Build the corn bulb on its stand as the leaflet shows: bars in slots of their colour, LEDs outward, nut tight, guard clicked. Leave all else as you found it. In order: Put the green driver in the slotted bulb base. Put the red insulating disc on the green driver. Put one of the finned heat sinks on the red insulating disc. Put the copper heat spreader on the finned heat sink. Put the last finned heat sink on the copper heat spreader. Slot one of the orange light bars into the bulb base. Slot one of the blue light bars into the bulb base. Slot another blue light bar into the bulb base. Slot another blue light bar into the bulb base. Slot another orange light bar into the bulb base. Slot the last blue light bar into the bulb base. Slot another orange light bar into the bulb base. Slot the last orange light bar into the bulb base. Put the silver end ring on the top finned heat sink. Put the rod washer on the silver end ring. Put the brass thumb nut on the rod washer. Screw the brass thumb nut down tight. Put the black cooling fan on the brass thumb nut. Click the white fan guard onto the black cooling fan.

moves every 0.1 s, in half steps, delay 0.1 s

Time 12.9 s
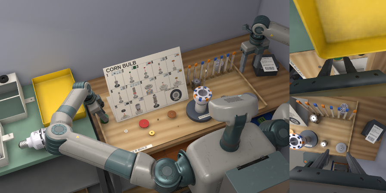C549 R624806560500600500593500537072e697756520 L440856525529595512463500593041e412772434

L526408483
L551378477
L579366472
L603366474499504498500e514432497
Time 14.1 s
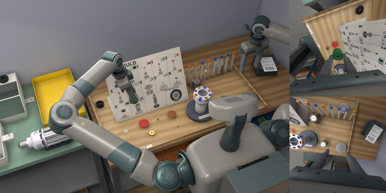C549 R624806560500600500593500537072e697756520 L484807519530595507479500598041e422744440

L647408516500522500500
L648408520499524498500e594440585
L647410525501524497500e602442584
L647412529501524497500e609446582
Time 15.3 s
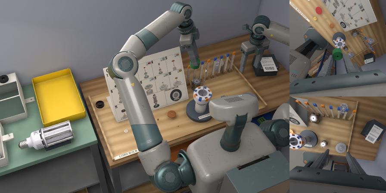C549 R625806560500600500593500537072e697756520 L556767536530595492523501597041e479721480

L549530494501526497500
L520536489
L504526492
L501514496500502500500
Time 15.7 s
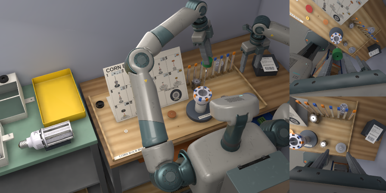C549 R625806560500600500593500537072e697756520 L568769537529595488539500592041e489724486

hold
hold
L499498496
hold
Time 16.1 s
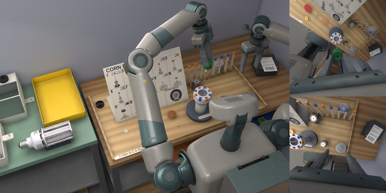C549 R625806560500600500593500537072e697756520 L568771537528595487540500592041e489725486

hold
hold
hold
L496498495
hold
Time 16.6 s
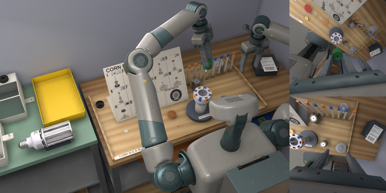C549 R625806560500600500593500537072e697756520 L568771537528595487540500592041e489725486

hold
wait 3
L499500498
L499502498
L499504498
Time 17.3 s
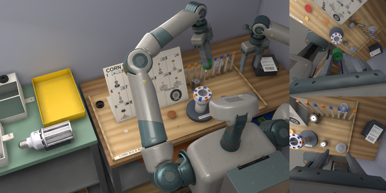C549 R625806560500600500593500537072e697756520 L567771537528595487540500592041e489725486

L499508498
L499510498
L499510496
L499510496
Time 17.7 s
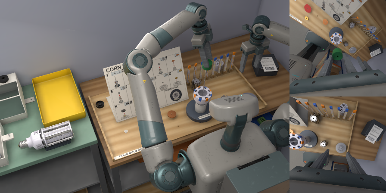C549 R625806560500600500593500537072e697756520 L568773537528595487540500592041e488726487

L499510496
hold
hold
hold
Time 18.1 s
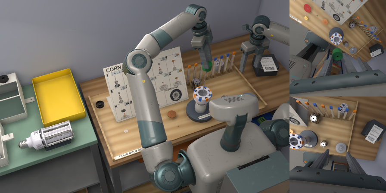C549 R625806560500600500593500537072e697756520 L568775537528595487540500592041e488726487

hold
L499532496
L499570496e484528514
L497612497e475546521
L497636499e472558524
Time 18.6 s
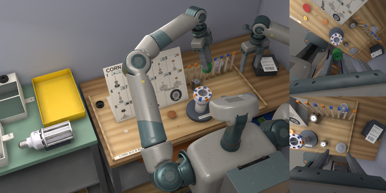C549 R625806560500600500593500537072e697756520 L568779537528595488540500592041e486728488

L499650496e474570530
L499652496e478574530
L499644496e484570528
L499628496
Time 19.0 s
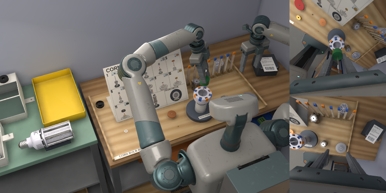C549 R625806560500600500593500537072e697756520 L568802537528595487540500592041e482738492

L499600496
L499570496
L499536496
hold
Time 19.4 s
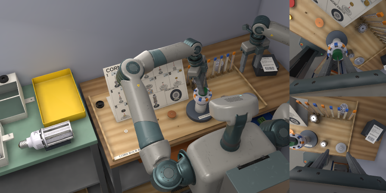C549 R625806560500600500593500537072e697756520 L568821537529595487540500592041e480747495

L499502496
hold
hold
L499498498500500500523
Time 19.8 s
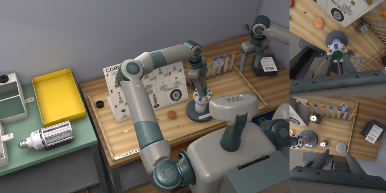C549 R625806560500600500593500537072e697756520 L568823537528595488540500592041e480748495

hold
L499498498
hold
L491488497
L478470497
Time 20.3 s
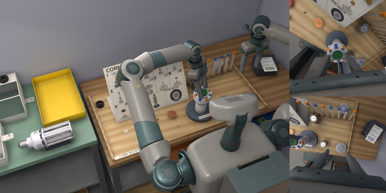C549 R625806560500600500593500537072e697756520 L568823537528595488540500592064e480748495

L447462492501502502500
L409470486504506507500e446478470
L371496480510512518500e432474460
L345524472516520528500e430472454
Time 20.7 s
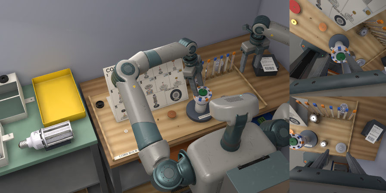C549 R625806560500600500593500537072e697756520 L558818536526596488541500591064e475746493

L335548466522528541504e436472454
L334562463529536549500e446466453
L339570459538544557508
L344576455546548561500
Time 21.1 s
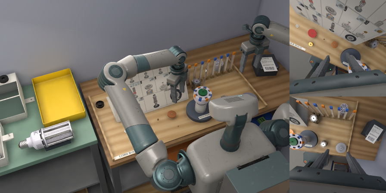C549 R625806560500600500593500537072e697756520 L532826531504600499555499583074e463740484

L351580451546546556500
L357584451542540545500
L365584454532530532500e438522466
L375582460524522522500
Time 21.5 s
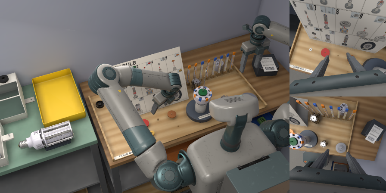C549 R625806560500600500593500537072e697757520 L508840523477594526574500567074e456736477

L396574465515514514500
L426562474511508509500
L454544484e461550490
L478524491503502503500e478536497
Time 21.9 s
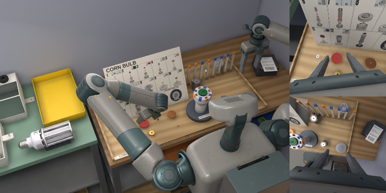C549 R624806560500600500593500537072e697756520 L492852518473589537580500560074e445743471

Le489520499
hold
hold
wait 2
L500500500
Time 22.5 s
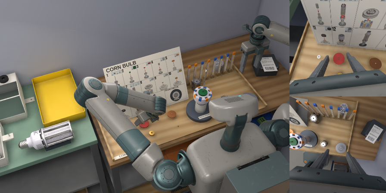C549 R625806560500600500593500537072e697757520 L490854518472588537580500560074e442747471

hold
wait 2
L500512500
L501526502
L501534502
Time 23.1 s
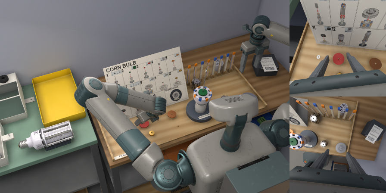C549 R625806560500600500593500537072e697756520 L490855518472588537580500560074e442747471

L500530500
L499520498
hold
L499502498
